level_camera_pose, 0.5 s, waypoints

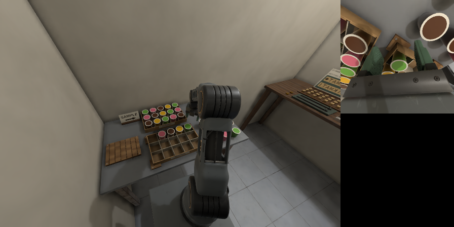R 157 569 558, 4 100 9, 91 0 -42, 64. Camera 662, 0 70 72, 100 0 0
R539642390504600509591500458064

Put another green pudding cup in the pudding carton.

R573644410500600500590500457064
